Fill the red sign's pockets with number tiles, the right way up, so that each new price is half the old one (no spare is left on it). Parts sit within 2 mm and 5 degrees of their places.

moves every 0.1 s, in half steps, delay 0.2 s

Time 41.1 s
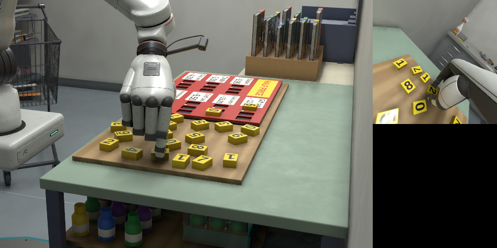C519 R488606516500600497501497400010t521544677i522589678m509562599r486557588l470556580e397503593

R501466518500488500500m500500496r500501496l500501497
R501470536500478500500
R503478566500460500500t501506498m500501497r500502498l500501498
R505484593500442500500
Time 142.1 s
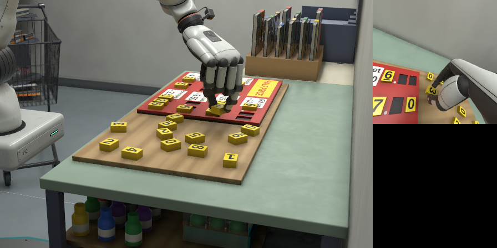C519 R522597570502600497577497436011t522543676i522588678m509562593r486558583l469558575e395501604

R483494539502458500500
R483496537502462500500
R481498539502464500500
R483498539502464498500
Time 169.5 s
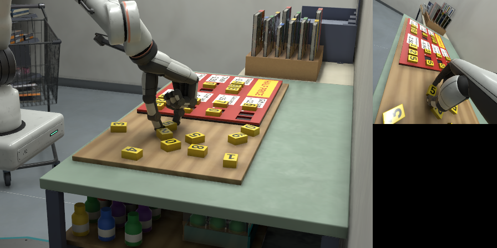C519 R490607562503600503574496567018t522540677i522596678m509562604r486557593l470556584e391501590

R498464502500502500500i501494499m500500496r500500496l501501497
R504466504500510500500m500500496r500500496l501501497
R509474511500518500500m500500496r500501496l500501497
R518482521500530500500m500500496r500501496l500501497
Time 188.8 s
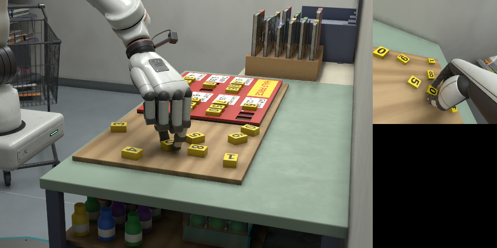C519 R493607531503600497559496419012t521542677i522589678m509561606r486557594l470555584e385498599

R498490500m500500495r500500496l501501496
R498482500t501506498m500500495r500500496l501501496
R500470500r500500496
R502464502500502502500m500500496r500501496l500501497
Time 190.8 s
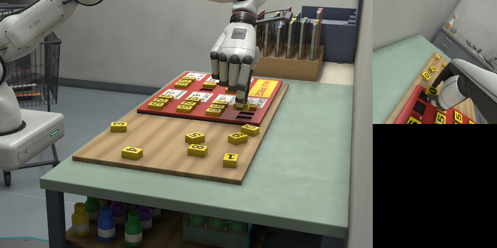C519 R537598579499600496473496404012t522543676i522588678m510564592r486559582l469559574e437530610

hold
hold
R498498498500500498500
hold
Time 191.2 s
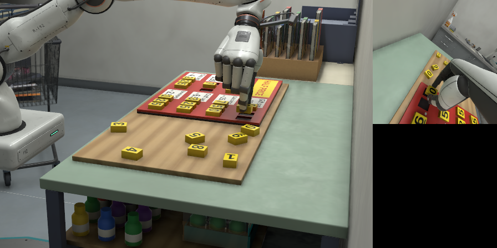C519 R539600580498600496471496404012t522543676i522588678m510564592r486559582l469559574e441536611

R496500500
R496506498500502500500
R498512498
R498516498
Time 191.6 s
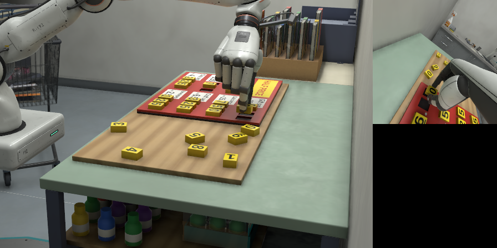C519 R539600580499600496471496404012t522543676i522588678m510564592r486559582l469559574e440535611

R496514498
R496510498
R498506498t500503499i500497499
R498502500t500501500i500499500
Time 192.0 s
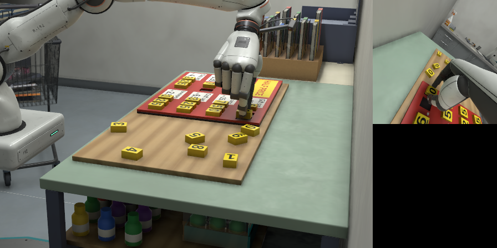C519 R539604580499600496470496405012t522543676i522588678m510564592r486559582l469559574e441536611

R498500500t500499500i500501500
Rt500498500i500502500
Rt500498500i500502500
Rt500497500i499503500
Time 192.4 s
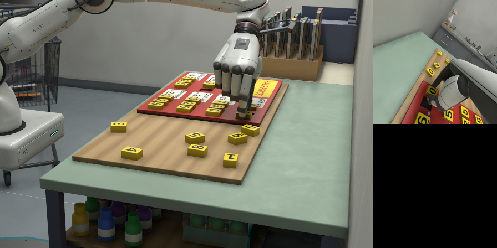C519 R539605580499600496470496405014t521541677i522589678m510564592r486559582l469559574e441536611

Rt500496500i499506500m500499504r500499503l500499502
Rt500497500m500499507l500500504
Rt500499500m499501506r500498509l500499505
R496496498m499501505r500499507l500499505
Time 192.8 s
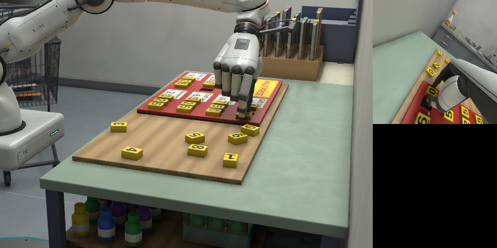C519 R539605580499600496470496405020t521538677i521594678m510563594r486559583l469558575e441536611

Rm499500503r500499506l500499503
Rm500500503r500500503l501500502
Rm500500503r500500503l501500502
Rm500500503l501500502
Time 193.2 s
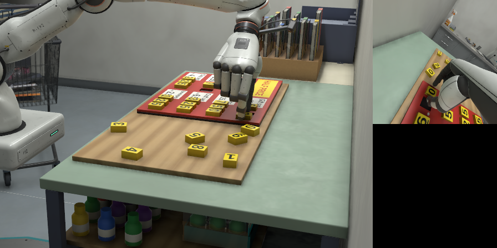C519 R539604580499600496470496405021t521537677i521597678m509563600r486557591l469557581e441535611

Rt500498500i500501500m500500503
R498494498t500494500i500504500l500499502
R498488498m500500502
R498478500m500499502l501499501
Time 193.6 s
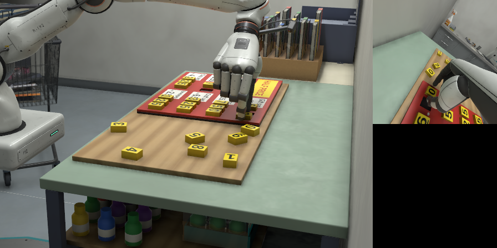C519 R539604580499600496470496405023t521537677i521597678m509563603r486557594l469557583e441535611

R496472498l501499501
R487468489500506500500
R478470474500512500500
R459476453502520500500
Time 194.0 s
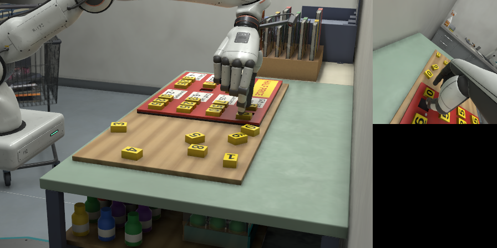C519 R539601580499600496470496405029t521532677i521600678m509562605r486557594l470556584e441535611

R443486434502530500500
R432492421500536500500
R428500417500540502500
R426504412500542502500
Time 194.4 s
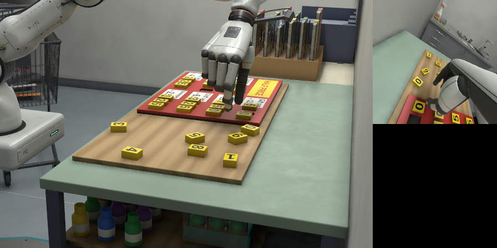C519 R531596571499600497456497410029t521532677i521600678m509562606r486557594l470555585e438531607

R428508415500540502500
R433510425500534502500
R445512436500530502500
R461516455500522502500
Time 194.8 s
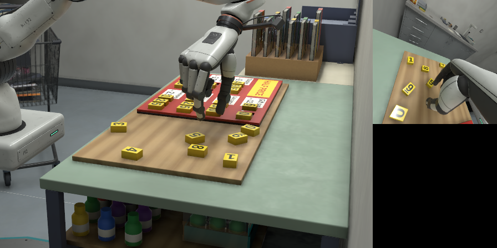C519 R514597551499600498430497429029t521532677i521600678m509562606r486557594l470555585e433527598

R474516474500512502500
R487510489500506502500
hold
hold
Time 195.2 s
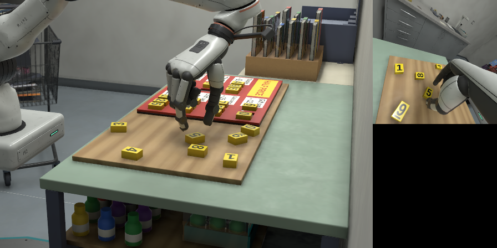C519 R507600542498600498421497439029t521532677i521600678m509562606r486557594l470555585e431526593

hold
R498508500
R498516500500502500500
R498522500
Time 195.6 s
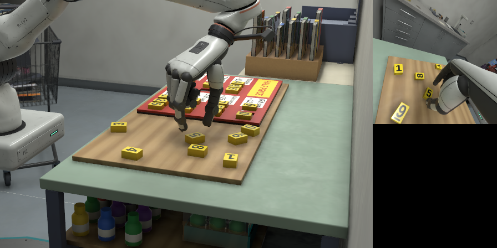C519 R507600542497600498420497440029t521532677i521600678m509562606r486557594l470555585e432526592

R498520500t500503500i500498500
R498518500t500504499i500495499m500500499r500500499l500500499
R498512500t500502500i500496500m499500500r500500501l501500500
R498506500t500504500i500494500r500500501
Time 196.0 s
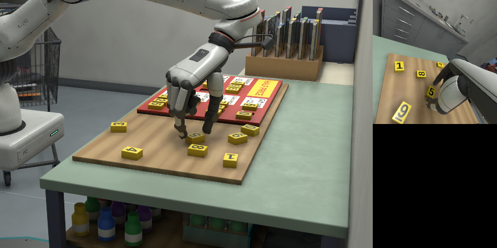C519 R507605542497600498420497441028t521532677i521600678m509562606r486557594l470555585e433527592

R498502500m500500501r500500501
Rt500504500i500495499
Rt500504500
Rt500502500i500496499m500500499r500500499l500500499
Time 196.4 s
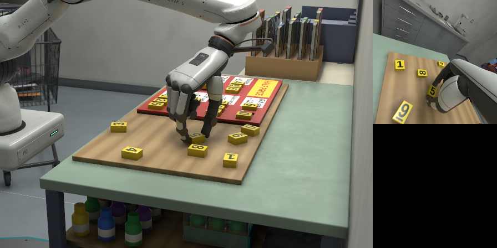C519 R507607542497600498420497440020t521537676i522594678m509561605r486557594l470555585e433527592

Rt501505499i501493499m500500496r500500496l500500497
Rm500499495l501500496
R498492500t500506499m500500495r500500496l501501496
R498482500m500500495r500500496l501501496
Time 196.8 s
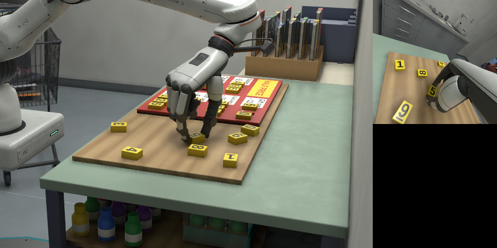C519 R507607542497600498420497440019t521537677i522593678m509562603r486557592l470555583e433527592

R498470500m500500495r500500496
R498464504500498500500m500500496r500501496l500501497
R499464518500490500500m500500496r500501496l500501497
R499468536498478500500
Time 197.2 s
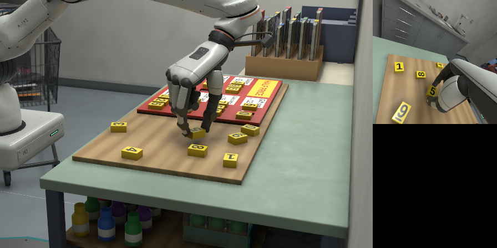C519 R507603542497600498420497440019t521537677i522592678m509561597r486557587l470556578e432527592

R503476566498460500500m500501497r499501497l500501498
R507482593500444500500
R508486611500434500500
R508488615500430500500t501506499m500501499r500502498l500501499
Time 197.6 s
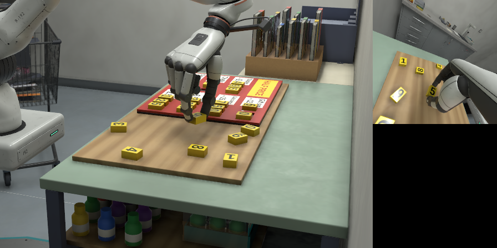C519 R508597553498600497436497424019t521537677i522592678m509562593r486558583l469558575e427520598

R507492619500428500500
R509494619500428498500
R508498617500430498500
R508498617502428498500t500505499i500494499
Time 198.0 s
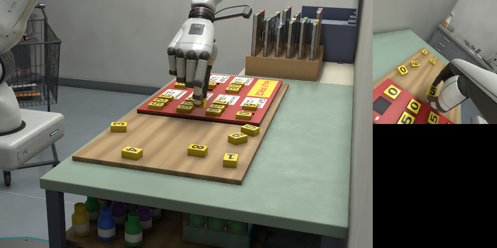C519 R510595578498600496483496402020t521537677i522592678m509563592r486560581l469559574e413509609

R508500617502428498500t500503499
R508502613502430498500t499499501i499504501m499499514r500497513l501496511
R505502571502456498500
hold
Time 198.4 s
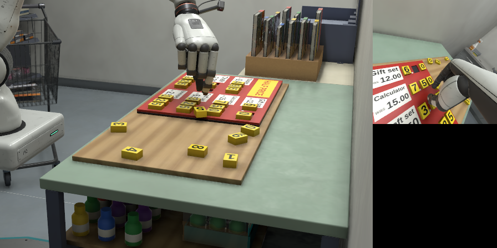C519 R513596604501600495536495407009t522544675i522586677m509563592r486560582l469559574e400503614

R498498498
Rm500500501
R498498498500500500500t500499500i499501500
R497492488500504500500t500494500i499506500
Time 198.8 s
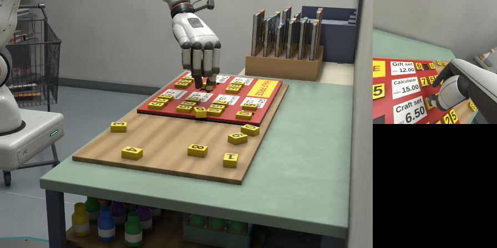C519 R513596610502600496548496412014t521542677i522591678m509562605r486557594l470555585e396501615

R496486472500510500500t500492500i499508500
R492488441500520500500t500493500i500507500
R490498415502528500500
R489506405502532500500
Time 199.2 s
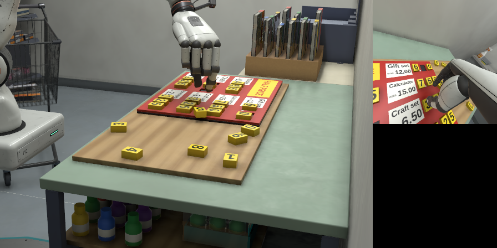C519 R513594606502600496543496410023t521536677i521597678m509562606r486557594l470555585e396501614

R488508413500530500500
R491510435500524500500
R495512460500514500500
R495508480498506500500
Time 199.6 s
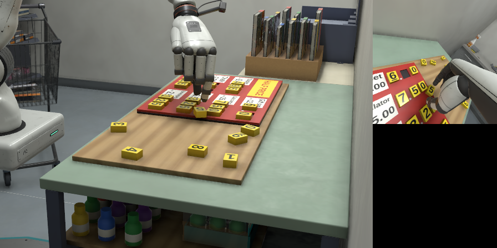C519 R511596587501600497522497403026t521534677i522599678m509562606r486557594l470555585e398502611

hold
R498498500
hold
hold
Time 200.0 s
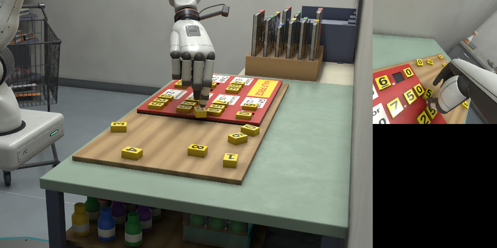C519 R510597583501600497518497402026t521534677i522599678m509562606r486557594l470555585e400503610

hold
R498506500
R498516500500502500500
R498522498
R498522498t500501500i499499500
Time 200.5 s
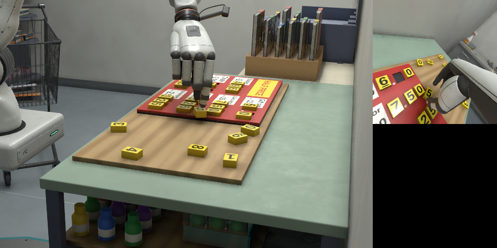C519 R510597583501600497518497402026t521534677i522599678m509562606r486557594l470555585e401503610

R496518500
R496512500t500504500i499497500
R498506500t500506500i500494500
Ri500494500
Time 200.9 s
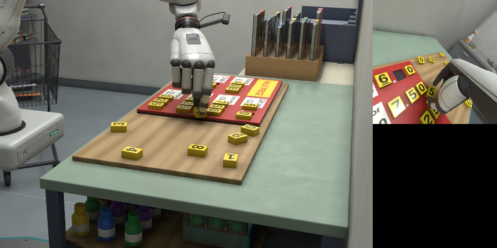C519 R510603583500600497517497402025t521534677i521599678m509562606r486557594l470555585e402503610

R498500500t500501500i500497500
Rt501503499i501496499m500500499r500500498l501501499
R498500498t501506498i501493498m500499495r500500496l501501496
Rr500500496
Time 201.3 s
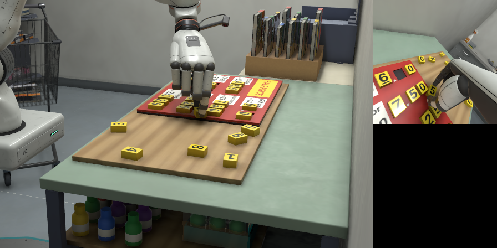C519 R510604583501600497517497402019t521538677i521595679m509562605r486557594l470555585e403504610

Rt500507499i500494499m500500495r500500496l501500496
R498498500m500500495r500500496l501501496
R498496500r500500496
R498490500m500500496r500501496l500501497
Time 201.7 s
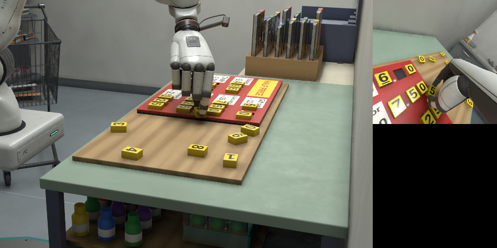C519 R510604583501600497517497402018t521539676i522594678m509561601r486557590l470556581e403504610

R498482500i501493498m500500496r500501496l500501497
R498472500
R497468508500496500500m500501497r500501497l500501498
R498464522500488500500
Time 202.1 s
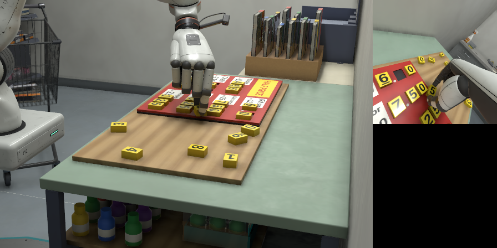C519 R510602583501600497517497402018t521539677i521594678m509561595r486557585l470557577e402503610

R502468548500476500500m500502498r499502498l500501499
R504478577500460500500
R507488597500450500500
R506492607500446500500
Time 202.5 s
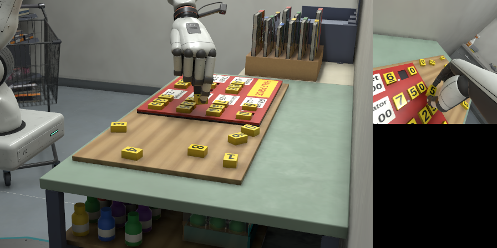C519 R511596589501600497526497404018t521539677i522594678m509563592r486558582l469558575e398502611

R508498611500444498500
R508504611502444498500
R510506611502444498500
R510508611504444500500
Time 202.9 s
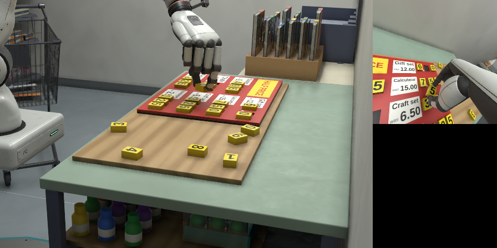C519 R513594608501600496557496418019t521539677i522594678m509563591r486559582l469559574e391500614

R507510603504448500500
R505514591504452498500
R505516569504464498500
R503516542504478498500
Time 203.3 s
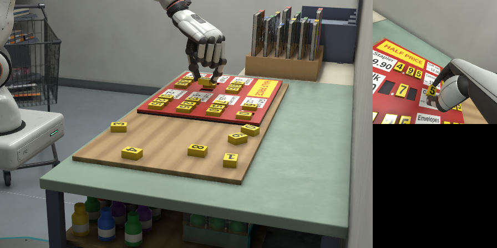C519 R515596632502600497586497448019t521539677i522594678m509563591r486559582l469559574e390500616

R501510520504488498500
hold
hold
R498500498
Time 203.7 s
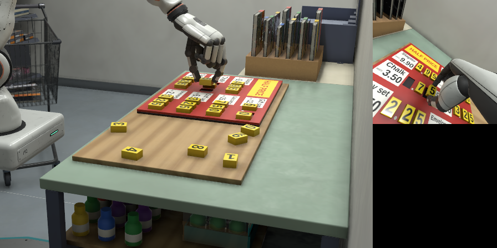C519 R516600646503600498595497470019t521539677i522594678m509563591r486559582l469559574e391500617

hold
R498502500
R498506500
R498512498
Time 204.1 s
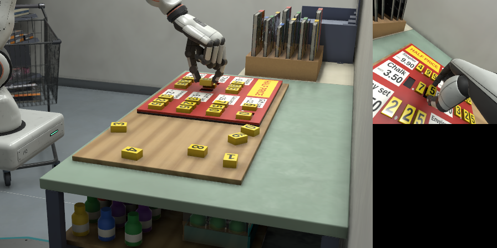C519 R517600646503600499595497470019t521539677i522594678m509563591r486559582l469559574e391500617

R498516498
R498514498
R498510498
R498506498t501504499i500497499
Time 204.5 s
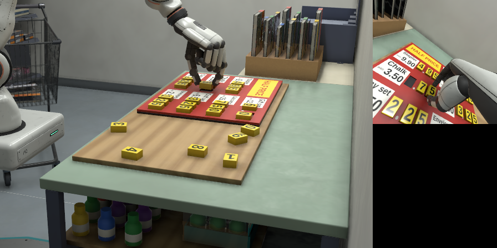C519 R517603646503600499595497470019t521539677i522594678m509563591r486559582l469559574e392500617

Rt500501500i500499500
R498500500t500499500i500501500
Rt500498500i500501500
Rt500497500i500502500
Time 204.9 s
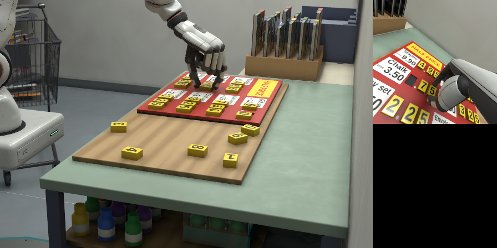C519 R517605646503600499595497470019t521539677i521594678m509563591r486559582l469559574e392500617

R498498498t500497500i500503500
Rt500495500i500505500m500500503r500499503l500499502
Rm500499508r500500505l499500504
Ri500502500m500500508r500499505l501497507
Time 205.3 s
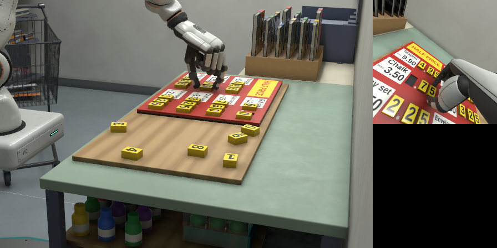C519 R517605646503600499595497470023t521536677i521597678m509563591r486559582l469559574e392500617

Rt500498500i500501500m500500508l501499504
R498492498m500498505r500500503l501499503
R498486498t500499500m500499505r500500503l500500502
R498476498l500500502
